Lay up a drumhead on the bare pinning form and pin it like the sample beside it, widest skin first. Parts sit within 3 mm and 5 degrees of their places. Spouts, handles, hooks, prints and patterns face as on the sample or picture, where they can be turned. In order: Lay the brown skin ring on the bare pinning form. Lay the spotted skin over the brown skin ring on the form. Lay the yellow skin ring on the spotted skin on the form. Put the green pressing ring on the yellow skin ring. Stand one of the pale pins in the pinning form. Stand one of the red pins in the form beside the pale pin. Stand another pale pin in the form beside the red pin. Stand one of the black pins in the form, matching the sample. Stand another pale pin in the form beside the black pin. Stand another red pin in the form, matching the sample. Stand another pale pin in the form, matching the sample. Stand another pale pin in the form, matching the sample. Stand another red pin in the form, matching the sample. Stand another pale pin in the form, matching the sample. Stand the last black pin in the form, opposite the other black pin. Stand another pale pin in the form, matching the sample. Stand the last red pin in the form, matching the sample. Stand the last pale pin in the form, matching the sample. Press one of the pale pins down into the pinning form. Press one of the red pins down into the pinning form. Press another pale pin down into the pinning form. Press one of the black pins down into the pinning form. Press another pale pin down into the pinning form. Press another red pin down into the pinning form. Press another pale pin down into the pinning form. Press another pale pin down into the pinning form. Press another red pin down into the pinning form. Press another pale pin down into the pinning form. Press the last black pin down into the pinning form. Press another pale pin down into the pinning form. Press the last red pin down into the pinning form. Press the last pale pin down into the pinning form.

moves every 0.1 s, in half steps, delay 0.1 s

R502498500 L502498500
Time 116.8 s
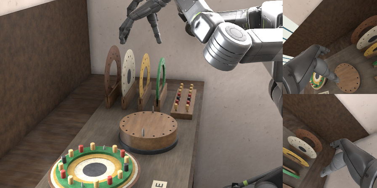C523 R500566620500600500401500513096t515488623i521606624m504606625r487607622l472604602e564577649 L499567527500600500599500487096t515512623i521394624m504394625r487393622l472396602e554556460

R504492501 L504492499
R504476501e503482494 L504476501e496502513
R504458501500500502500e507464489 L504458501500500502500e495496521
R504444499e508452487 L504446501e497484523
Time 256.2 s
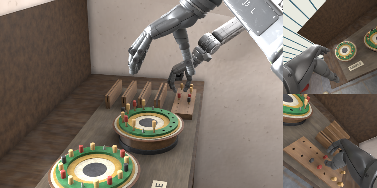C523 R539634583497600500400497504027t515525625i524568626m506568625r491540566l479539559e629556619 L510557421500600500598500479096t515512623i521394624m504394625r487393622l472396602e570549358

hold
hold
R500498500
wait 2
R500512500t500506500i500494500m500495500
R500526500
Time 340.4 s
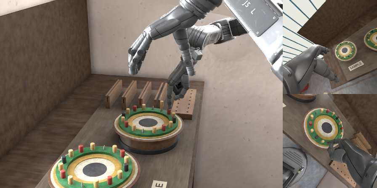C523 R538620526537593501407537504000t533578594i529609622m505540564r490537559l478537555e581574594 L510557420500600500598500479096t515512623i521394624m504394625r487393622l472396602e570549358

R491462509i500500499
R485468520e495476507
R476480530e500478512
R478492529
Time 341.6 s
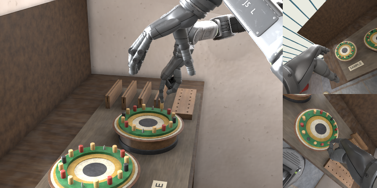C523 R533619532536593500407536504000t533578594i529611621m505540564r490537559l478537555e582572597 L510557420500600500598500479096t515512623i521394624m504394625r487393622l472396602e570549358

R508536501
R506526501
Ri501499501
Ri501498501
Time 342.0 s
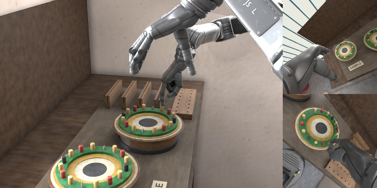C523 R533621532534594500406534504000t533578594i528611621m505540564r490537559l478537555e583573597 L511557420500600500598500479096t515512623i521394624m504394625r487393622l472396602e570549358

hold
Ri502499500
R504516501i502498500
R500506502
R494496501
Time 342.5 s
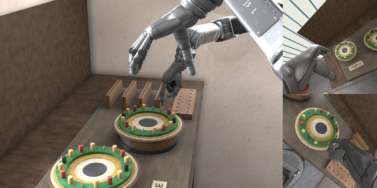C523 R533621532535594500406535504000t533578594i529611621m505540564r490537559l478537555e583573597 L511557420500600500598500479096t515512623i521394624m504394625r487393622l472396602e570549358

R492484501i501498501
R496476501i501498501
R501472504i499500500
R506464511i499501500
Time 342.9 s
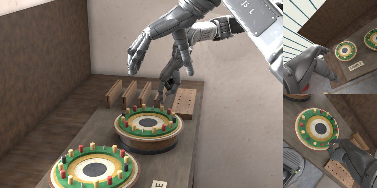C523 R531617532538592501408538504000t533578594i530608622m505540564r490537559l478537555e581571596 L510557420500600500598500479096t515512623i521394624m504394625r487393622l472396602e570549358

R509452525
R514446541
R520446558
R522454560
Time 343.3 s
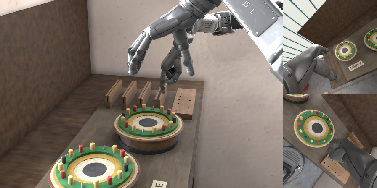C523 R534607540538592501408538504000t533578594i529610622m505540564r490537559l478537555e585566602 L510557420500600500598500479096t515512623i521394624m504394625r487393622l472396602e570549358

R519468550e535472532
R512482531
R504492514
hold
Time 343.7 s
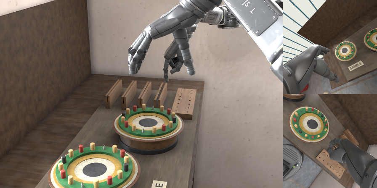C523 R536603547538592501408538504000t533578594i529610622m505540564r490537559l478537555e590562606 L510557421500600500598500479096t515512623i521394624m504394625r487393622l472396602e570549358

hold
hold
hold
Rt499493508i499500500m500499504
Rt497472525i496498502m500500523r500496511l501498504
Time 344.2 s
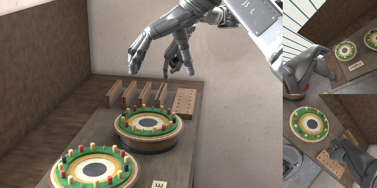C523 R536603547539592501408538504000t533577595i529610622m505540565r490537559l478537555e590562606 L510557420500600500598500479096t515512623i521394624m504394625r487393622l472396602e570549358

Rt491443531i494497502m499526552r499507542l501497525
Rt485422521i494496502m499559555r495547562l498520550
Rt486441509i496497501m499558538r498565551l493559546
Rt489459498m499540512r498563522l492568524
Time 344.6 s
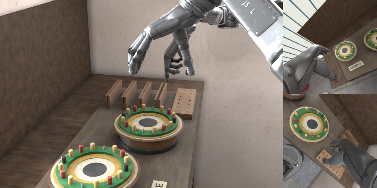C523 R536603547539592501408538504075t520506627i522606624m504586625r488572621l476553604e590562606 L510557420500600500598500479096t515512623i521394624m504394625r487393622l472396602e570549358

Rm500520500l497546501
Rm500511499r500514497l499519493
Rl501507496
Rl500506497
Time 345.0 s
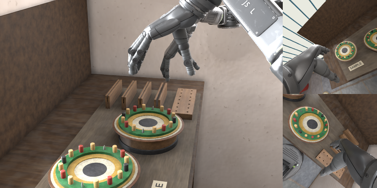C523 R536603547539592501408538504096t515488623i521606624m504606625r487606621l473600605e590562606 L510557420500600500598500479096t515512623i521394624m504394625r487393622l472396602e570549358

Rr500501500
R502498502
hold
hold
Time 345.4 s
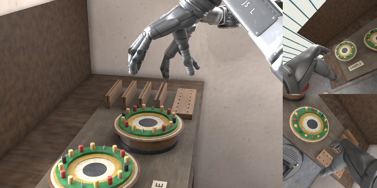C523 R536603547539592501408538504096t515488623i521606624m504606625r487607621l472605602e590562606 L510557420500600500598500479096t515512623i521394624m504394625r487393622l472396602e570549358

hold
hold
hold
hold
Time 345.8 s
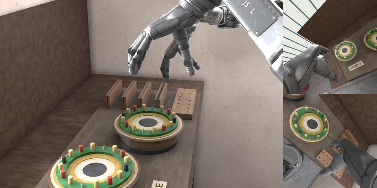C523 R536603547539592501408538504096t515488623i521606624m504606625r487607621l472605602e590562606 L510557420500600500598500479096t515512623i521394624m504394625r487393622l472396602e570549358

hold
hold
hold
hold
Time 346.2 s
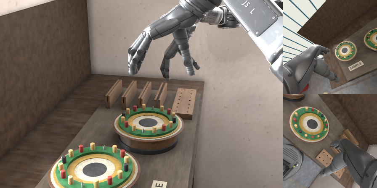C523 R536603547539592501408538504096t515488623i521606624m504606625r487607621l472605602e590562606 L510557420500600500598500479096t515512623i521394624m504394625r487393622l472396602e570549358

done
